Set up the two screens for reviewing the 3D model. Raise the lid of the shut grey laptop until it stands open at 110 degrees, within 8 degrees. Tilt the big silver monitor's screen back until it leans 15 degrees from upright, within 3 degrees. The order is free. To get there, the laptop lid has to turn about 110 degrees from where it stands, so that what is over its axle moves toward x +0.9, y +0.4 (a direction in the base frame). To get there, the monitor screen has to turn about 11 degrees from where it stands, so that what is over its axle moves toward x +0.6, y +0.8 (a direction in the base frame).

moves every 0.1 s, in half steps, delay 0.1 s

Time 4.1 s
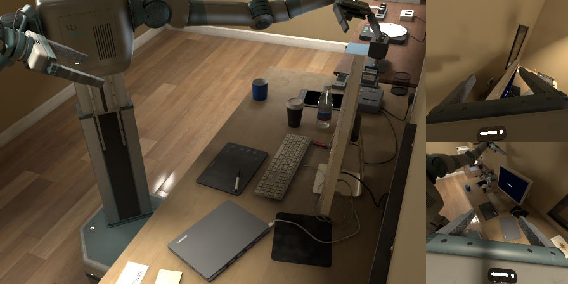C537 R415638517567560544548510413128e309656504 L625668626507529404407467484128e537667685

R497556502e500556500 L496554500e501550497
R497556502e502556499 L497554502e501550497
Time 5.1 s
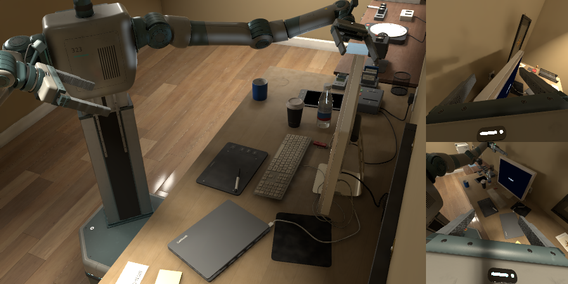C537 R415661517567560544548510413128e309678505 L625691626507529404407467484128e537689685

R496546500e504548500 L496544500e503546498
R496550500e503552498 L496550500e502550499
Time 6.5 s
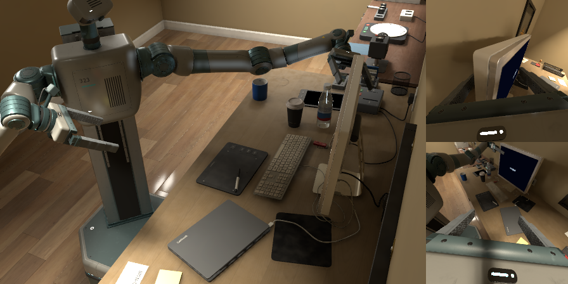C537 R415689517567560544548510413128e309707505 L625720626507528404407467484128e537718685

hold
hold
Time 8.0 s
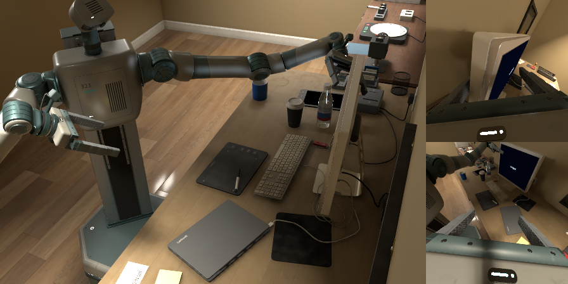C537 R415691517567560544548510413128e309709504 L620722628503529404415451483128e535723687

L461500509500498531500
L460502508498498532500
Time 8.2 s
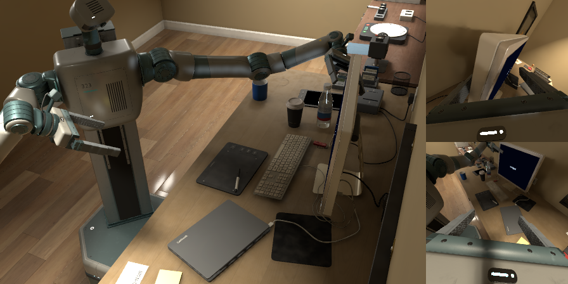C537 R415691518567560544548510413128e309709504 L618722628501529404418446483128e535724688

L462502507498498532500
L464500506498498532500
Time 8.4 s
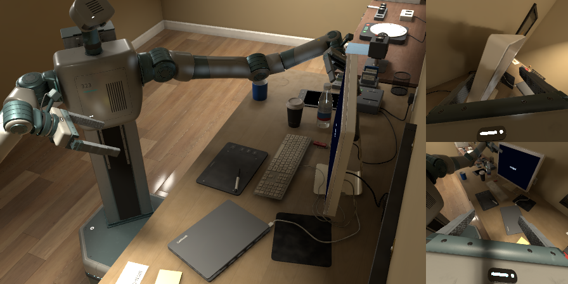C537 R415691517567560544548510413128e309709504 L615722629499530404422440482128e534726689

L466500506498498532500
L466500509498496532500
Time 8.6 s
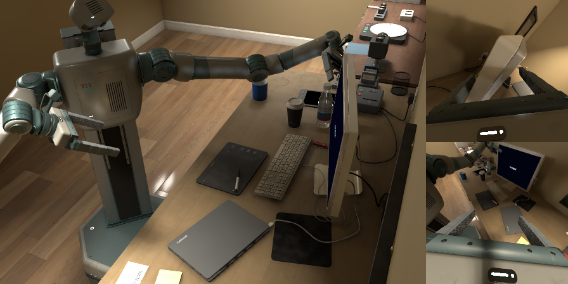C537 R415691517567560544548510413128e309709504 L613722629497529404428433482128e533727689

L467500511498498532500
L467500511498498532500
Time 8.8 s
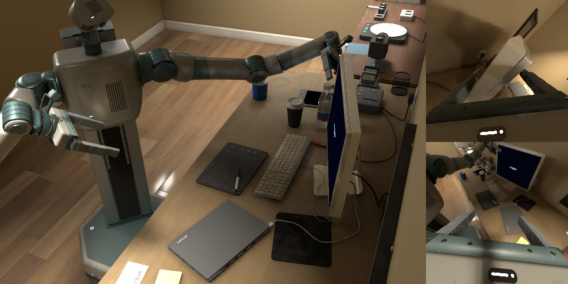C537 R415691517567560544548510413128e309709504 L610722630495529404434427481128e532729690

R497498502 L470498509498498527500
L474500507499498522500
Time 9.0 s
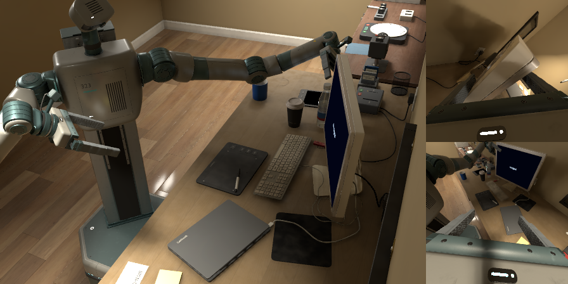C537 R415691517567560544548510413128e309709504 L608722631493528404440422482128e532730691

L480500505499498514500
hold
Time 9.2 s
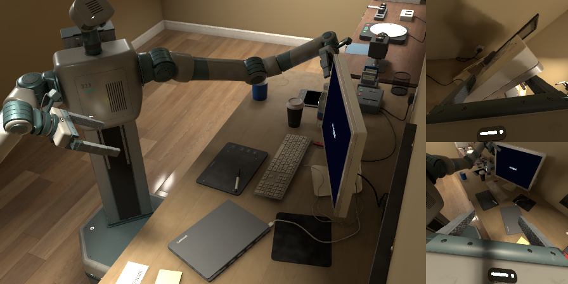C537 R415691517567560544548510413128e309709504 L606722631492528404445419481128e531731691

hold
hold
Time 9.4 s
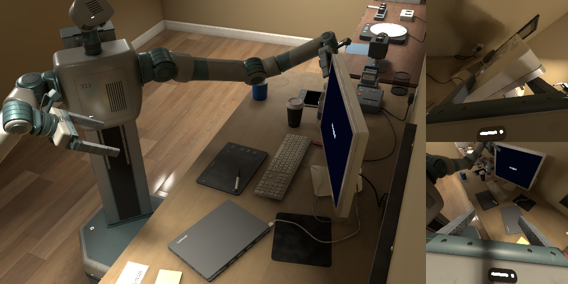C537 R415691517567560544548510413128e309709504 L606722631491528404446418481128e531731691

hold
L499498494501498509500
L502500487500498516500
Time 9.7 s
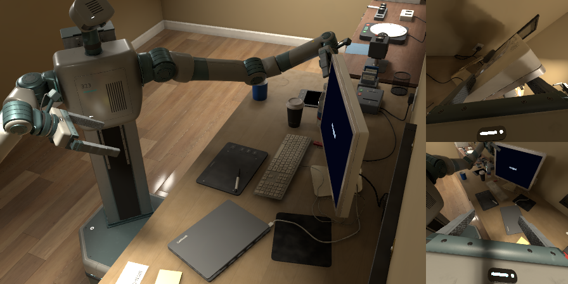C537 R415691517567560544548510413128e309709504 L606722631491528404446418481128e531731691

L497498488502496527500
L489498490502498534500
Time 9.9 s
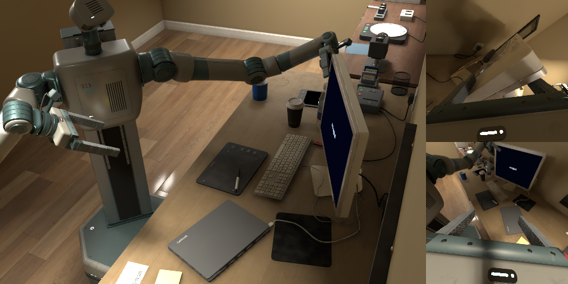C537 R415691518567560544548510413128e309709504 L606723630490528404451415480128e532729691

L481496495502500538500
L476496498502502538500
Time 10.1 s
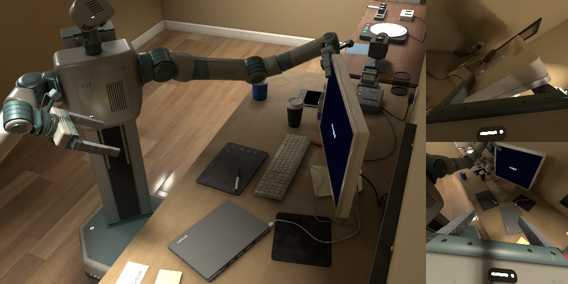C537 R415691517567560544548510413128e309709504 L607723630491527404456413479128e531730691

R496498500 L476496498501506541500
R497498502 L480494498503508545500
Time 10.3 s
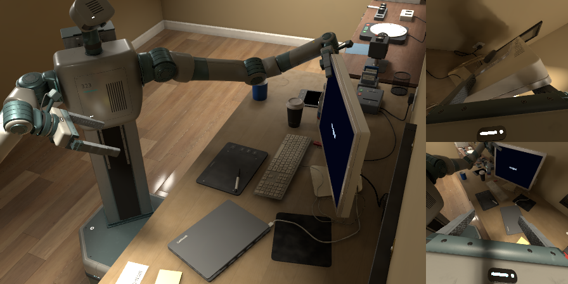C537 R415691517567560544548510413128e309709504 L606723630492527404457413479128e531732692

L485494498503510547500
L487492498503510552500
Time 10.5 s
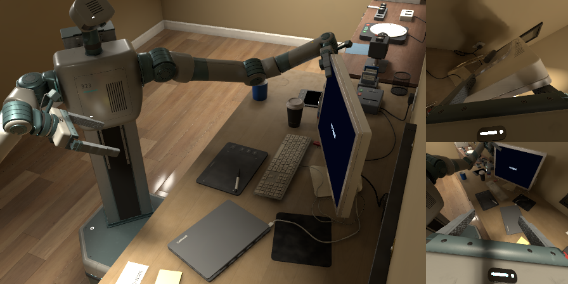C537 R415691517567560544548510413128e309709504 L606722630492527404458412478128e531732692

L489492497504510554500
L489492497502510555500
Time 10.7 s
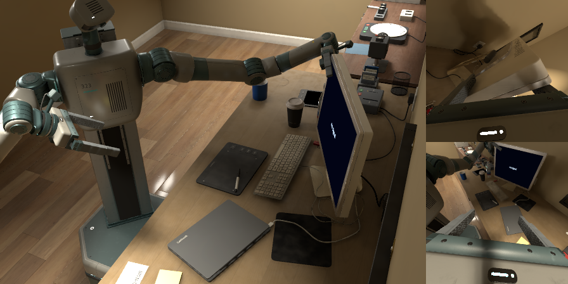C537 R415691517567560544548510413128e309709504 L607722630491527404462410478128e532730691

L489492497502510555500
L486492497503512556500
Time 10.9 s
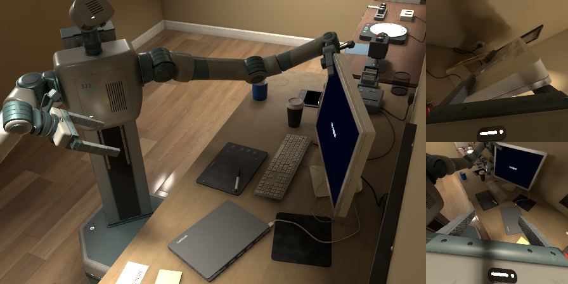C537 R415691517567560544548510413128e309709504 L607722630490527404464409478128e533727691

L486492497503512556500
L485492498503510556500
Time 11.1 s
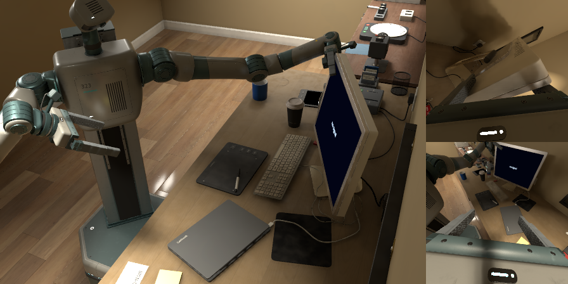C537 R415691517567560544548510413128e309709504 L608721630489527404468408478128e534724690

hold
hold
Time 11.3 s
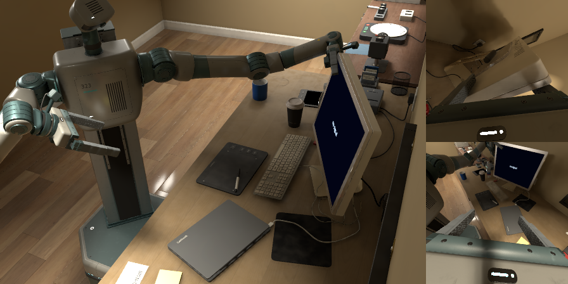C537 R415691517567560544548510413128e309709504 L610721630488527404472407478128e535722689

hold
R494498501 L470496497
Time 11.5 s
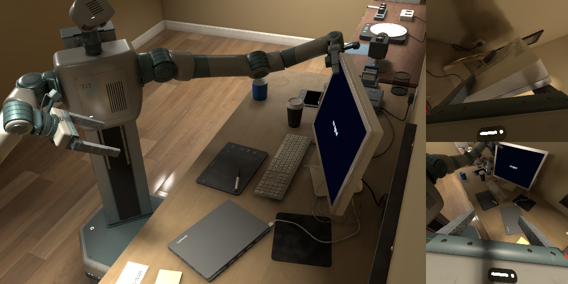C537 R415691517567560544548510413128e309709504 L610721630488527404472407477128e535722689

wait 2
L468496498
L468496498502512546500
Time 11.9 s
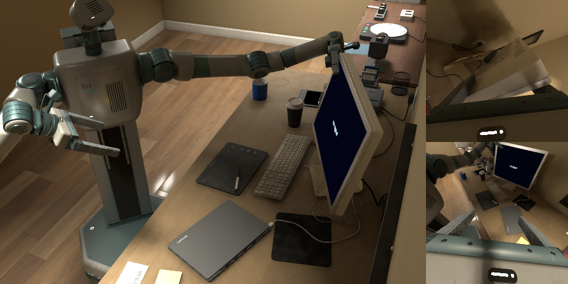C537 R415691517567560544548510413128e309709504 L610721630488527404472407477128e535722689

L466494497503512547500
L464494498
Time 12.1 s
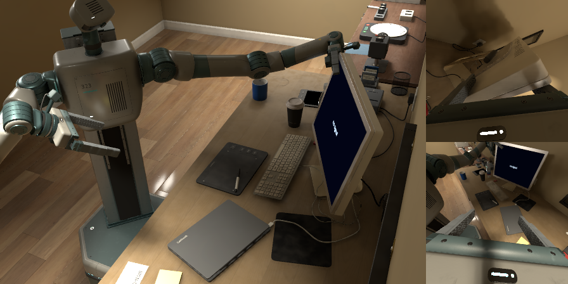C537 R415691517567560544548510413128e309709504 L610721630488527404473407477128e535721689

hold
hold
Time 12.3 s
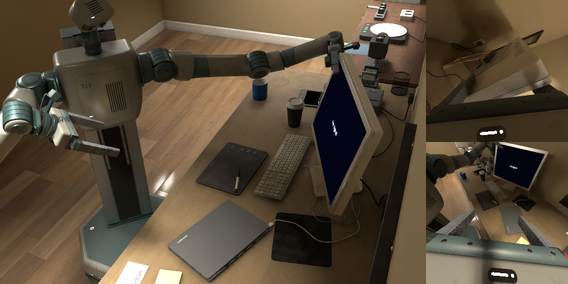C537 R415691517567560544548510413128e309709504 L609721630488527404473406477128e535722689

R498498504
hold
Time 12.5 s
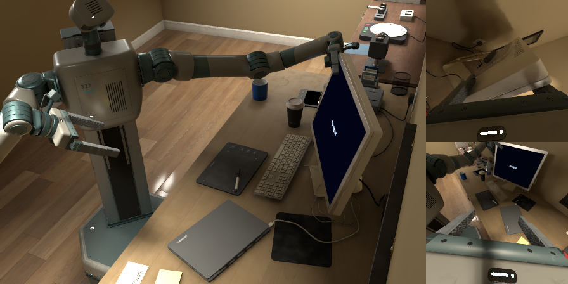C537 R415691517567560544548510413128e309709504 L609721630488527404474406477128e535722689

hold
hold
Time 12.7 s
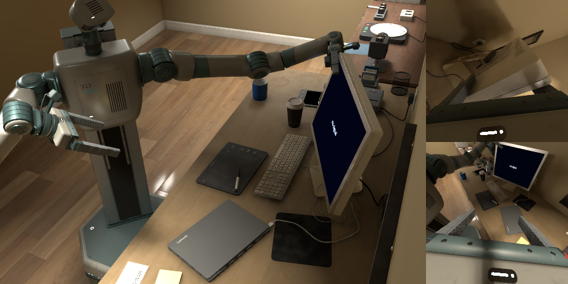C537 R415691517567560544548510413128e309709504 L609721630488527404474406477128e535722689

R504512507495502503500 L476496496502506527500
R516530511487504510500 L484498496501502509500
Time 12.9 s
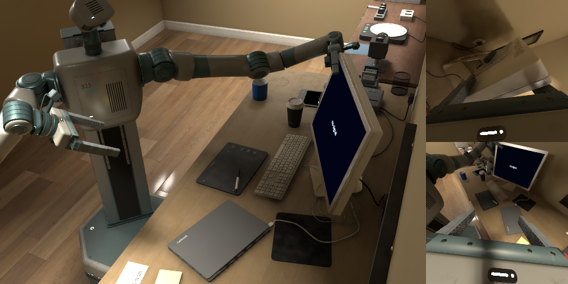C537 R415692517567560543548510413128e309709504 L609721630488527404473406477128e534723689

R536560521475506517500 L490498495498504489500
R554584528466510525500 L500496496495508473500
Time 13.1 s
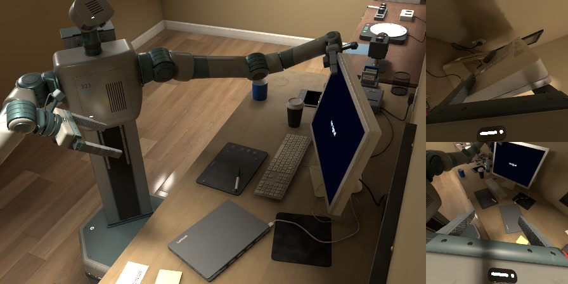C537 R419697519564567537546506411128e311708504 L608721630489527404468408478128e534725690

R567608534458512530500 L505486497497508467500
R574618537454512532500 L509472499498504466500
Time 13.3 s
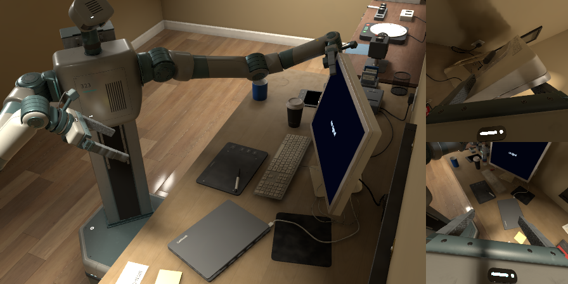C537 R423704521561574529543501410128e315706504 L609721629489526404460411480128e534725689

R575620543451512532500 L514444501501498460500
R573620547450510530492 L522420501503494447500
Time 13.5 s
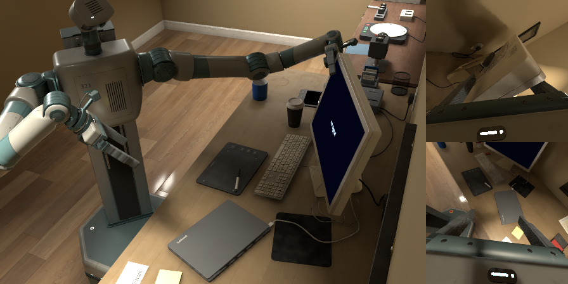C537 R430714525554583517540492409128e322704503 L610718629491528404451415480128e534724690

R572618550450508525500 L531392500506488440500
R570616551450506521475 L538372501508482439500
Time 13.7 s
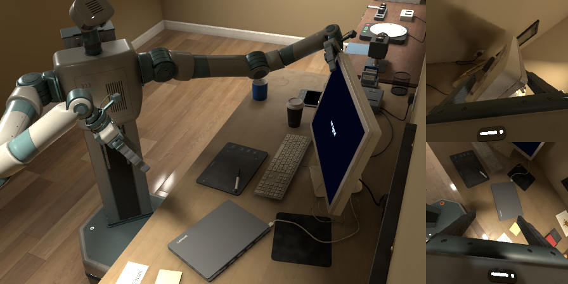C537 R437727530546589500539480410105e331703503 L613708629501531405435428476128e535722690

R571616553450506518500 L539356502509478448500
R570614554452502513471 L530346503509476460500
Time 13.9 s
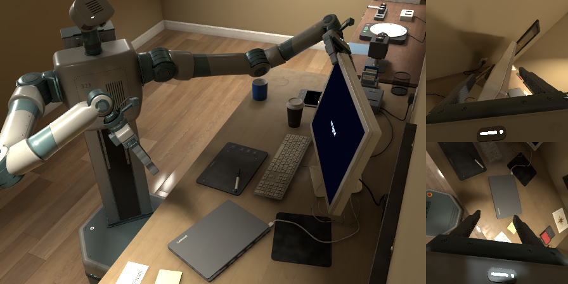C537 R443737534541590487539470413080e342702504 L617696629512532406427439470128e535718690

R570616554450500507500 L502354503508482474500
R569618552449494500483 L467370503505488485500
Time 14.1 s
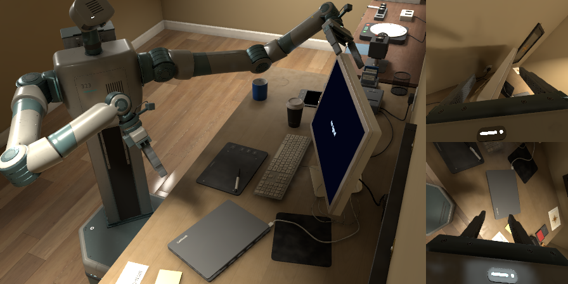C537 R449747538539588474540459418052e352704507 L617684629519534408425445464128e536713690

R566620544446488495500 L420398506
R566622535444484489500 L384424509
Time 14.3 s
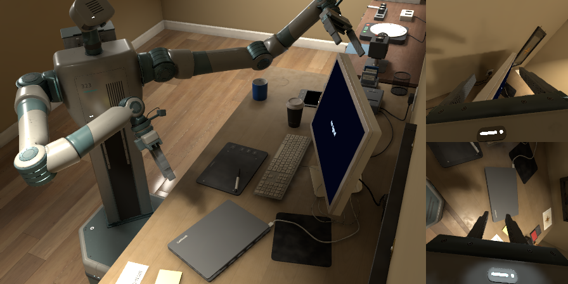C537 R455757541541583462542446427049e362707510 L611676629521534408424446463128e537712690

R562622521445478486500 L360446512
R557620505450476486500 L355460510
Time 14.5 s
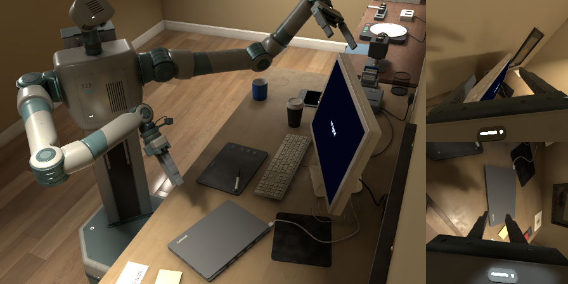C537 R461767543547575452543434439049e369713513 L600672630522534409424447462128e535716691

R549612492459478490500 L374472508
R541604480473484493500 L405480506
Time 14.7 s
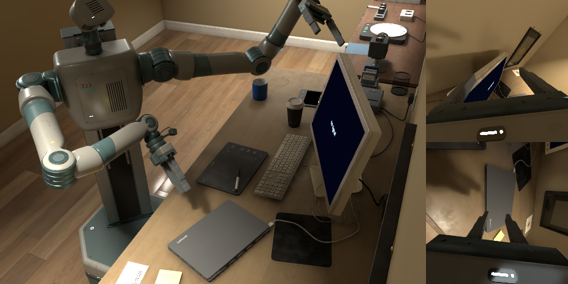C537 R464774543551569448544427447049e372718516 L592670631523534409424447462128e534720691

R534592475484490496500 L442490505
R526580473
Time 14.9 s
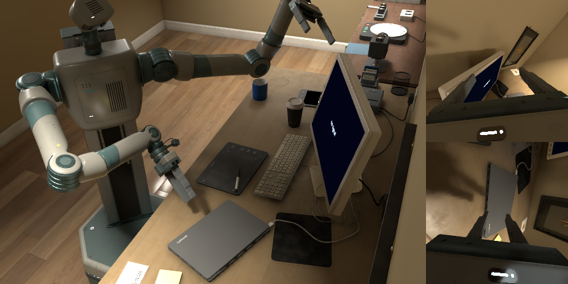C537 R467782541554565446545424453049e373723517 L586669631522534409424447462128e534722691

R519562477 L487498501500502500500
R511544484
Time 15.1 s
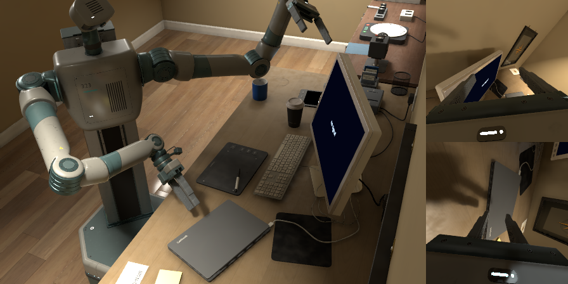C537 R470789538554564445545423455049e373726518 L585669631522534408424447462128e534722691

R507524491
L497496502
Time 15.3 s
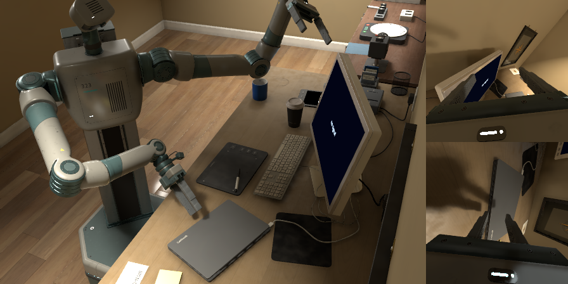C537 R470791538554564445545423455049e373727519 L585669631522534408424447462128e534722691

hold
hold
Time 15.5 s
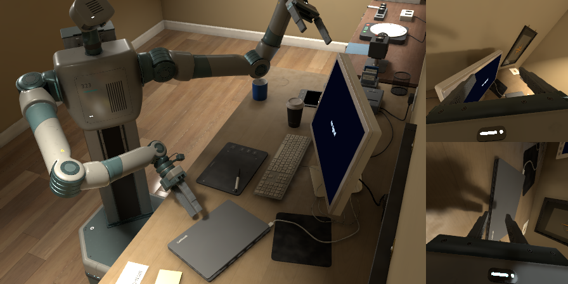C537 R470791537554564445545423455049e373728519 L585669631521534408424447463128e534722691

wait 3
R496496500
hold
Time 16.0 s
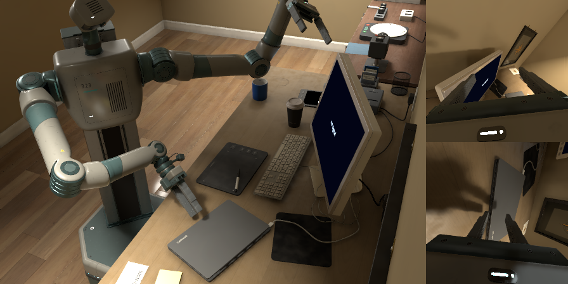C537 R470791537554564446545423455049e373728519 L585669631521534408424447463128e534722691

hold
R497496502
hold
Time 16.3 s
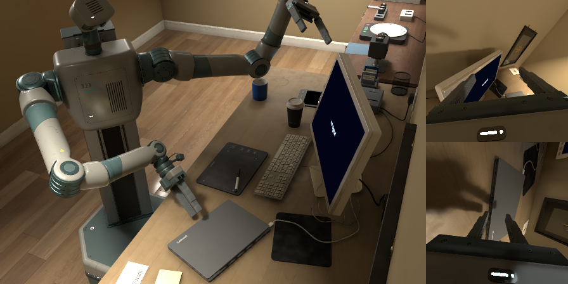C537 R470791537554564446545423455049e372728519 L585669631521534408424447463128e534722691

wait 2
R510510489
R520520479501502502500
